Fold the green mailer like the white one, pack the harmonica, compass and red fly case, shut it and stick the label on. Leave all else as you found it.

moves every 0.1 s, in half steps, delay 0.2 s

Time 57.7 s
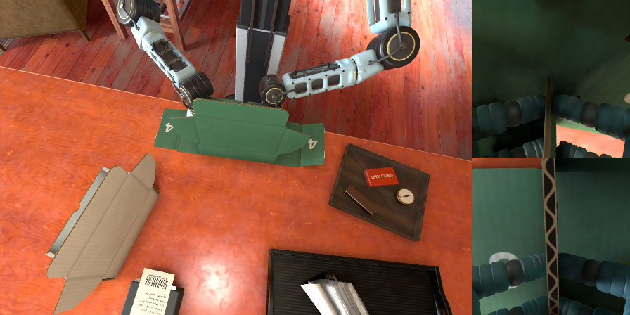C568 R477686349500600499599500487000t519494608i519508608m481507607r481493606e433626412 L531685329509589455597502523000t519508610i519492610m481494608r481511604e598617371

Rt500504498i500493496r500504500 L527434513511566503500t500513500i500487500m500482501r500510505
L530428530536552508500t500505500m500491501r500505502
L534432542558530511500i500497500m500498500
L539442545567516513500m500500501r500501500
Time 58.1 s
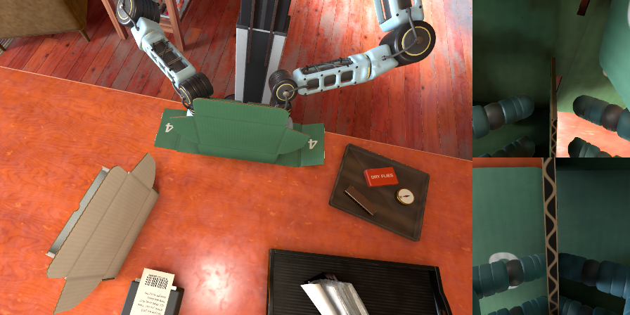C568 R477686349500600499599500487000t519494608i519508608m481507607r481493607e433626412 L535678330498591459600500496031t519525609i519477609m481476609r481523609e610609372

Ri500493495m500496499 L555454537559510515500
L575470525546506519500
L596488512530504524500
L613502501518502526500
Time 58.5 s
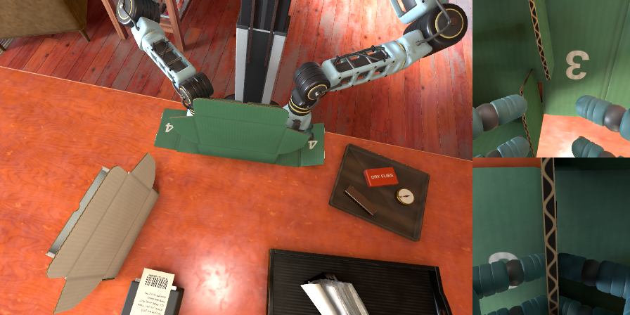C568 R477686349500600499599500487000t519494608i519508608m481507607r481493607e433626412 L541669337489599489599509487033t519524609i519475609m481475609r481524609e616604373

L615516494508502527500
L608532492505500524500
L589558491502500520500
L567582494502500514500
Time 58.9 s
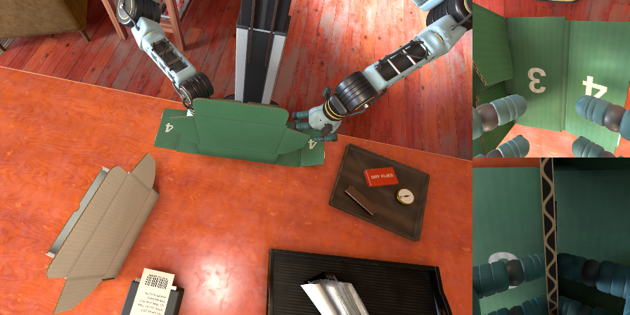C568 R477686349500600499599500487000t519494608i519508608m481507607r481493607e433626412 L558669339475597503596525487033t519524609i519475609m481475610r481524609e630598383

L530590497501500510500e494520502
L486576502500500506500
L445550506500500506500
L418524513500500508500
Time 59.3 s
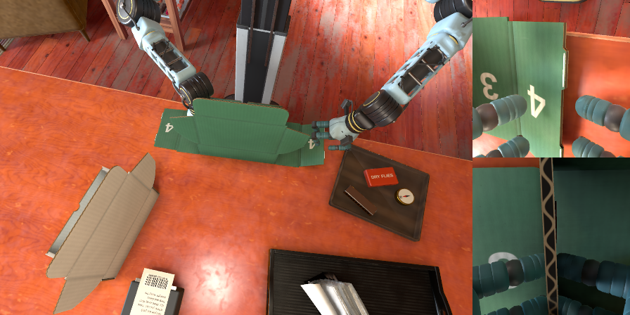C568 R477686349500600499599500487000t519494608i519508608m481507607r481493607e433626412 L570682337464593505592536488033t519524609i519475609m481475610r481524609e633600388

L416496511501500510500
L432472511501500510500
Rt500504497m500497500 L450452507501500510500
L462436505500498508500
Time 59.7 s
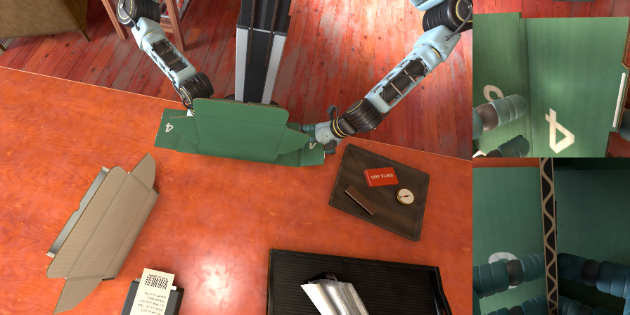C568 R477686349500600499599500487000t519494608i519508608m481507607r481493607e433626412 L558686339460591506591541488033t519524609i519475609m481475610r481524609e629604385

L460428506500500506500
L452428507r500499500
L442432508500500500500
L432440511501500496500
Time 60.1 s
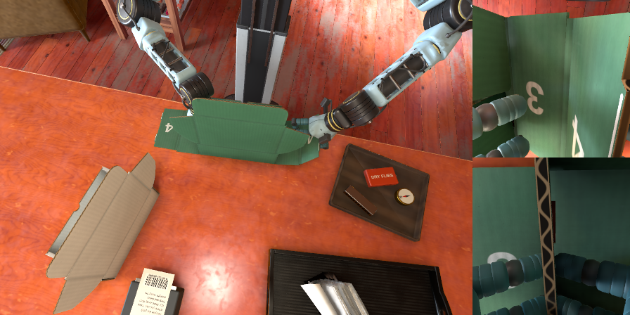C568 R477686349500600499599500487000t519494608i519508608m481507607r481493607e433626412 L552676340456589505589545489033t519525609i519475609m481475610r481525609e630601385

L426446510500500492500t500499500
L420452512499500490500e455502455
L416458511499500490500
L412466513500500492500t500499500
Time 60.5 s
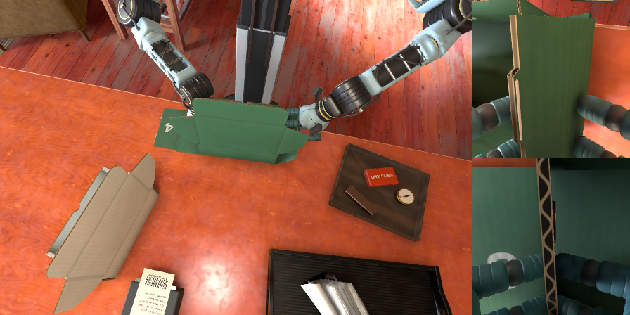C568 R477686349500600499599500487000t519494608i519508608m481507607r481493607e433626412 L542667341457590505590543489033t519525609i519475609m481475610r481525609e627601381

L414478512498500494500
L418492511
L430518509498500494500
L444546507498500488500
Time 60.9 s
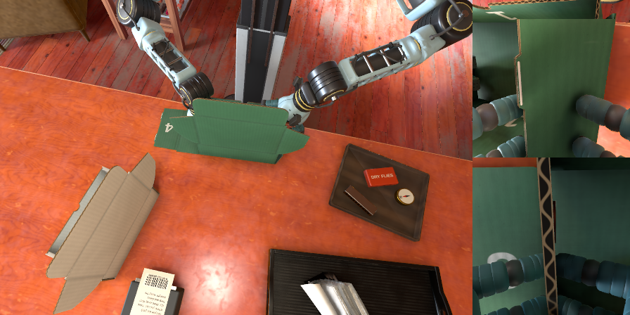C568 R477686349500600499599500487000t519494607i519508608m481507607r481493607e433626412 L528661343462592505592538488033t519525609i519475609m481475610r481524609e617602373

L462556505498500486500t500499500
L480544504t500499500
L503506501500500500500
L521460500501500510500r500501501
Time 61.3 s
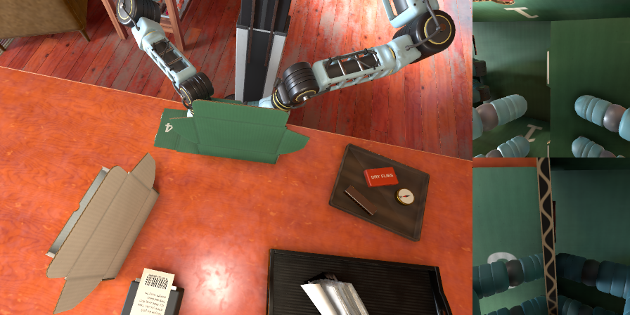C568 R477686349500600499599500487000t519494607i519508608m481507607r481493607e433626412 L518667344469595504594532488032t519524609i519475609m481475610r481524609e606607369

L551434495501500518500t500501500
L587436490503500522500
L623452485503500522500e614454565
L653470482503500522500e618446583
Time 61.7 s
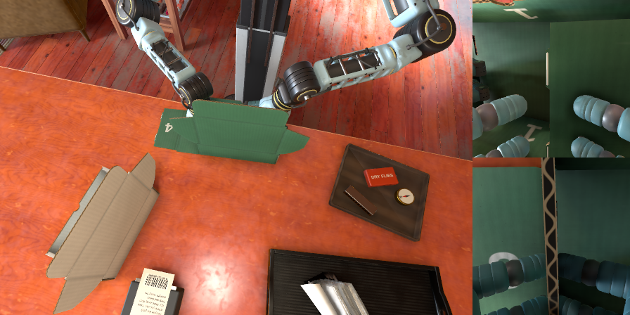C568 R477686349500600499599500487000t519494607i519508608m481507607r481493607e433626412 L522661344463593504592537488032t519523609i519475609m481475610r481524609e615604372

L673488478503500518500e610440592
L688506478502500512500
L659512480
L599510488501500504500
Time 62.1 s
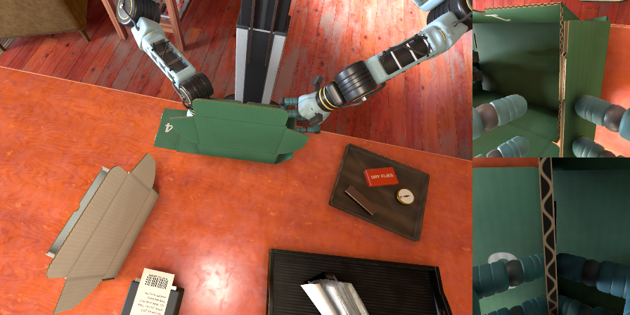C568 R477686349500600499599500487000t519494607i519508608m481507607r481493607e433626412 L544657341453588506587547489032t519524609i519475609m481475610r481525610e630597383

hold
L510500499500500500500
hold
hold
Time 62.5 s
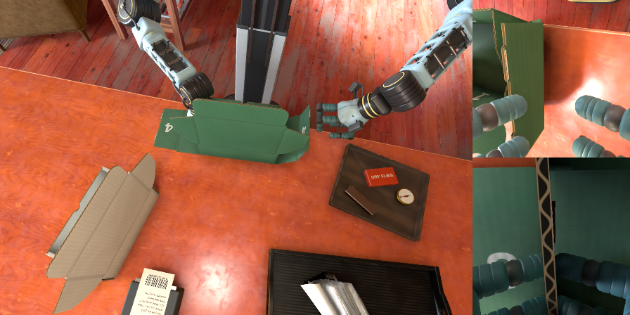C568 R477686349500600499599500487000t519494607i519508608m481507607r481493607e433626412 L564658338450586506586551489032t519524609i519475609m481475610r481525610e638591392

L498532501
L492562500
L464576505
L436566509500500500500
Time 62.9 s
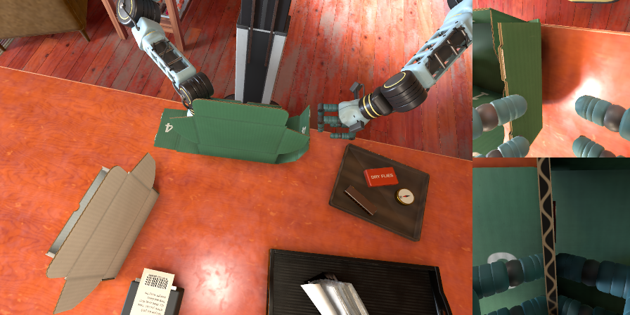C568 R477686349500600499599500487000t519494607i519508608m481507607r481493607e433626412 L565661338450586506586550489032t519524609i519475609m481475610r481525610e638593392

L416550511500500508500
L409536511501500516500
R497514503 L408514514
R496520501 L410492513499500504500
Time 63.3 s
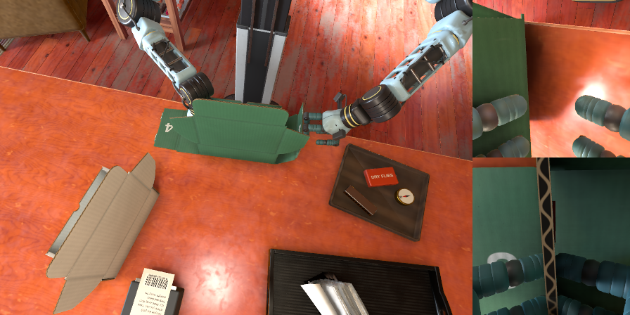C568 R477686349500600499599500487000t519494607i519508608m481507607r481493607e433626412 L556671339449586507585552489032t519524609i519475609m481475610r481525610e634598388

R496524501 L414482514500500492500
R496526501 L422488512499500484500e458510459
R496526501 L438498509497498476500
R496526501502498499500 L448508508494500468500i500497502m500496502
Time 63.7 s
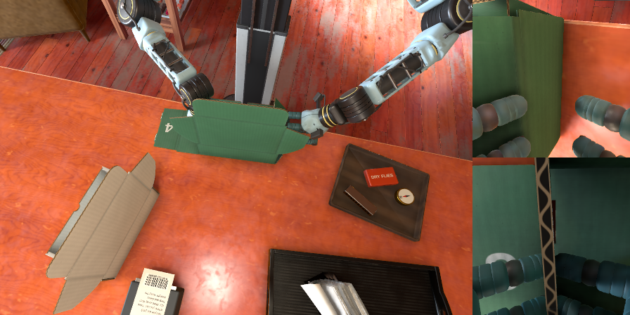C568 R477687349500600499599500487000t519494607i519508608m481507607r481493607e433626412 L540671341446584507583554489031t519524609i519477608m481478608r481525610e626604382

L460524506494500460500i500496504m500495503
Rt500504498i500494496m500494497r500505497 L468538504493500452500i500493506m500492505
L476556503493500444500i500491508m500489507
L482572501492500440500i500489509m500487508
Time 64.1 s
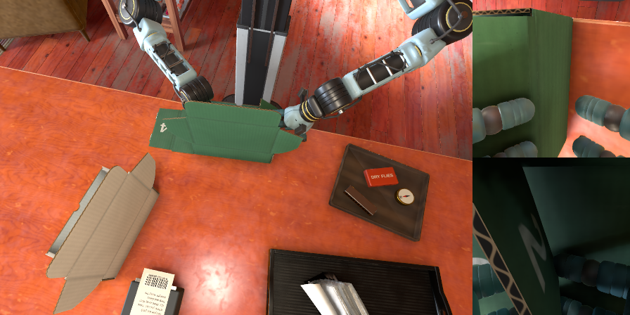C568 R477688348500600499599500487000t519494607i519508608m481507607r481493607e434626411 L534671342462592504592539488025t519524609i519482603m481483604r481525610e618605375

R495502497500500500500 L498498492499500498500i500491507m500489507r500499499
Li500495504
Li500498502m500496502
R500504500 Lm500498500
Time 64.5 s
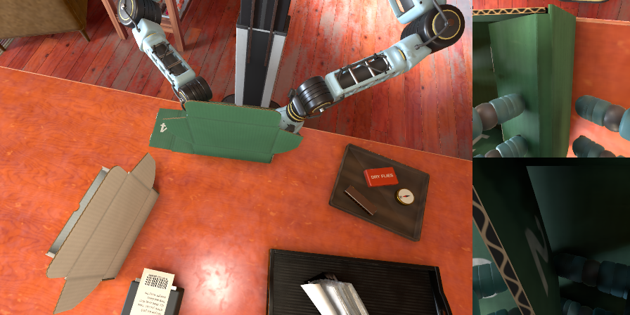C568 R476689348500600499599499487000t519494608i519508608m481507606r481492606e433626412 L531673342469595504594531488035t519524609i519472612m481473611r481524609e616605373

L501500502500500500500i500501499m500500499
Li500502499m500503498
Li500503498m500504497
Li500503498
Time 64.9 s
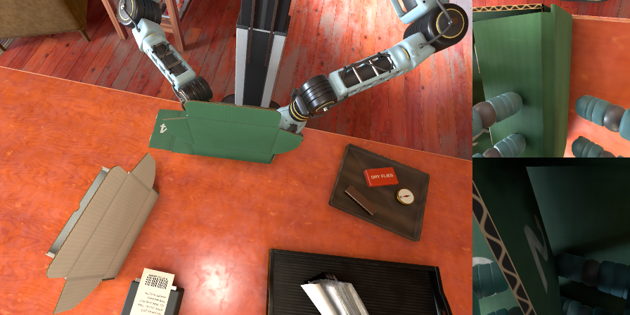C568 R476688348500600499599500488000t519494608i519508608m481507607r481492606e433626412 L532672341469595504594532488036t519524609i519472612m481472612r481524609e616605374

Li500503498m500503498
Li500503498
Lm500502499
hold
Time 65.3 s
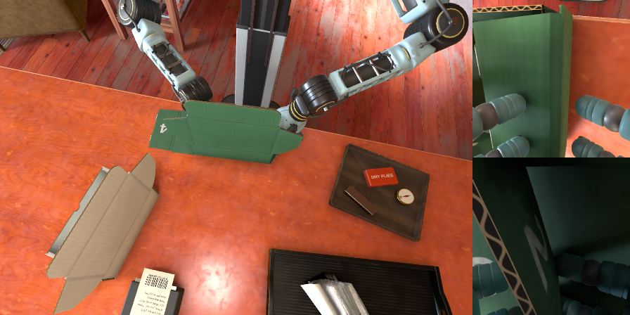C568 R476688348500600499599500488000t519494608i519508608m481507607r481492606e433626412 L532672342469595504594532488033t519524609i519475610m481476609r481524609e616605374

hold
Li500501500
R498510501502500499500 L496502501501500502500m500499501r500501500
R497518499503498501500 L490500503499498504500i500500501
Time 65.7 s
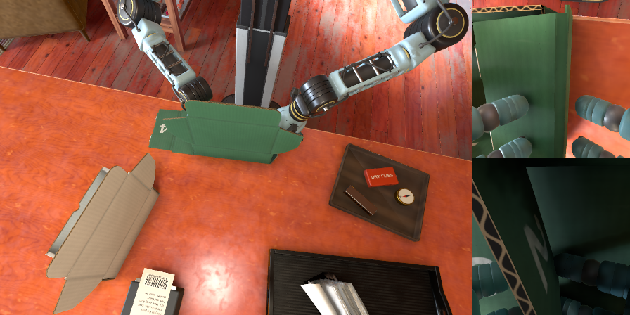C568 R476688348500600499599500488000t519494608i519508608m481507607r481492606e433626411 L532672342469595504594532488031t519524609i519477609m481477608r481524609e616605374

R497524499504498501500 L485500505500498508500m500498501
Rt500504499i500494497m500495497r500506497 L480500504501498510500i500499501
Rt500504498i500494497m500495498r500506499 L480502502502498506500
L481508500499498498500i500499500
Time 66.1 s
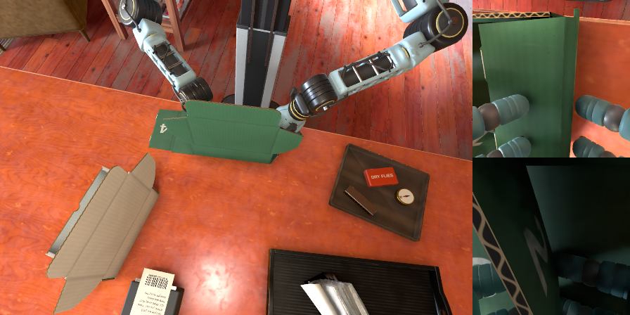C568 R476689348500600499599500489000t519494607i519508607m481506606r481493605e434626411 L531672342466594504593535489031t519524609i519477609m481476609r481525609e616605374

L481514500498498488500
L481524500498500480500
L482536501497500470500t500500501r500500501
L485546500496500459500
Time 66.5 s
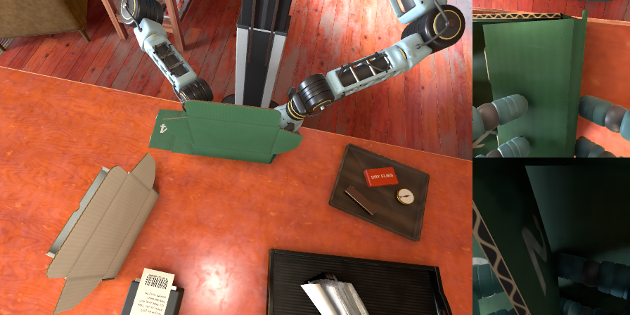C568 R477689348500600500599500489000t518494607i519508607m481506605r481493605e434626411 L530673343469595503595531490032t519525609i519476609m481476609r481524609e613606372

L489552499495500456500
L495556497495500458500t500499500
L499548496496500468500
L501534497t500498500r500498500
